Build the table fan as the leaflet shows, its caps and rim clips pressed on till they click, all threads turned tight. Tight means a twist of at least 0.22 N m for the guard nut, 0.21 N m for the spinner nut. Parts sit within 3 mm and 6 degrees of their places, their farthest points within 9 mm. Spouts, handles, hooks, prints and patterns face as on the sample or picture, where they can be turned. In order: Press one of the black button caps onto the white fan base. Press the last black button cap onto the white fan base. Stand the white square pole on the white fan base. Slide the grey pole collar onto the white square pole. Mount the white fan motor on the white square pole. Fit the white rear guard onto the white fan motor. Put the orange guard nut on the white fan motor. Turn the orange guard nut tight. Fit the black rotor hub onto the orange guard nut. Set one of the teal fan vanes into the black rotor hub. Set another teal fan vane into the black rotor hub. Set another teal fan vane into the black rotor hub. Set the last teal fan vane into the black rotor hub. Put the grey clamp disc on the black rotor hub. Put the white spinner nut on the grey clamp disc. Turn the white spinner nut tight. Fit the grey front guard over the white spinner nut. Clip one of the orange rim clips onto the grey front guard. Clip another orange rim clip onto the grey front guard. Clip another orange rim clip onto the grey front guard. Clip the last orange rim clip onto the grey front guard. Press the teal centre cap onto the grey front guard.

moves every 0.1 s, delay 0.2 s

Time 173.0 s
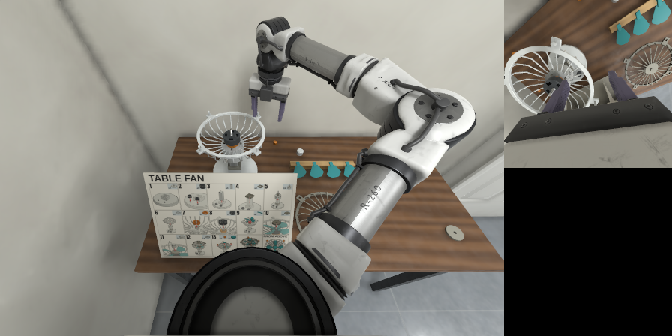C552 R514604383500600500595500470073e561550307 E500552

B504461499
B503465499
B503469500
B503474500
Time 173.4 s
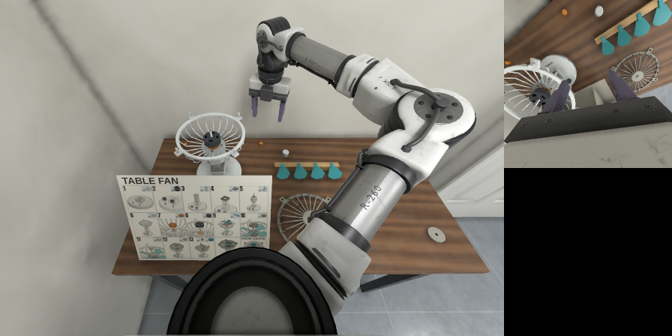C552 R514604383500600500595500470073e562550307 E500552

B503479500
B502485500
B501492500
hold
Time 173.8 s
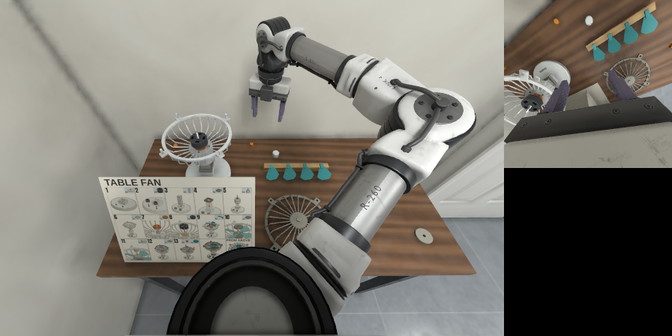C552 R514604383500600500595500470073e563550308 E500552

hold
hold
hold
hold
